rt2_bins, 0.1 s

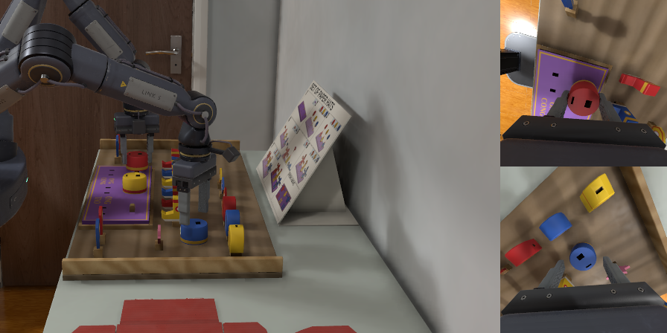R 580 -262 74, 0 0 -100, -50 -87 0, 74. L 447 145 69, 0 0 -100, 98 18 0, 54. Base. Camera 515 -1694 631, 12 95 -30, 99 -11 4

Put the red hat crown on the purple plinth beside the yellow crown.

0 128 128 128 128 128 128 84 128 128 127 128 128 128 137 128 128 128
